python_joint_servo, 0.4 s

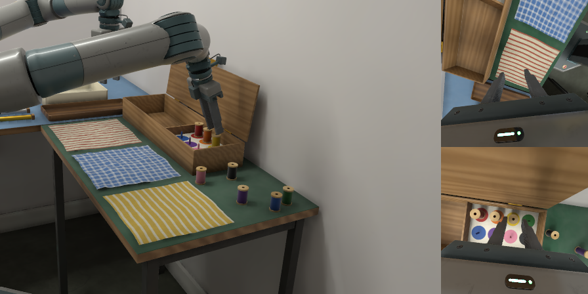R joints 108 15 -116 81 -88 64 -114, 766 -66 865, 34 -1 -94, -1 -100 0, 40. L joints 100 50 -82 112 101 -102 3, 545 266 954, 0 0 -100, -87 -49 0, 54. Torso joints 569. Base. Camera -29 -1290 1382, 52 77 -37, 84 -53 8
right.servo_j([1.880, 0.270, -2.024, 1.407, -1.538, 1.112, -1.993])
right.gripper.move(0.040)
left.servo_j([1.737, 0.868, -1.423, 1.955, 1.771, -1.780, 0.059])
left.gripper.move(0.054)
torso.move(0.569)
base.move(0.000, 0.000, 0.000)

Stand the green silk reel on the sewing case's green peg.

right.servo_j([1.910, 0.353, -2.020, 1.450, -1.534, 1.124, -2.039])
